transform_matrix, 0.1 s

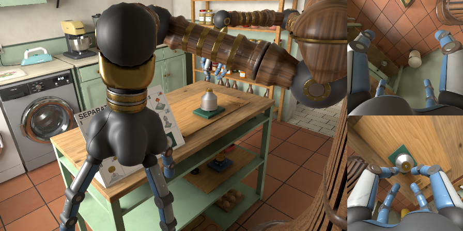R 553 -364 1060, 17 -5 -98, -24 -97 0, 53, tips 0 -36 179, 36 0 179, 0 36 178, -35 0 178. L 374 636 1157, 13 7 -99, -30 -95 -10, 195, tips 0 110 179, 110 0 179, 0 -110 179, -110 0 179. Base. Camera 118 910 1491, 42 -79 -44, -89 -45 -6
right matrix: 0.956 -0.239 0.172 0.553 -0.235 -0.971 -0.046 -0.364 0.178 0.003 -0.984 1.060; gripper: 0.053; thumb: 0.000 -0.036 0.179; index: 0.036 0.000 0.179; middle: 0.000 0.036 0.178; ring: -0.035 0.000 0.178
left matrix: 0.946 -0.298 0.128 0.374 -0.308 -0.949 0.066 0.636 0.102 -0.102 -0.989 1.157; gripper: 0.195; thumb: 0.000 0.110 0.179; index: 0.110 0.000 0.179; middle: 0.000 -0.110 0.179; ring: -0.110 0.000 0.179
base: 0.000 0.000 0.000

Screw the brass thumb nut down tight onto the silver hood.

right matrix: 0.919 -0.240 0.313 0.526 -0.227 -0.971 -0.080 -0.357 0.323 0.002 -0.946 1.090; gripper: 0.060; thumb: 0.000 -0.040 0.179; index: 0.040 0.000 0.179; middle: 0.000 0.040 0.178; ring: -0.040 0.000 0.178
left matrix: 0.946 -0.297 0.130 0.373 -0.308 -0.949 0.066 0.636 0.104 -0.102 -0.989 1.157
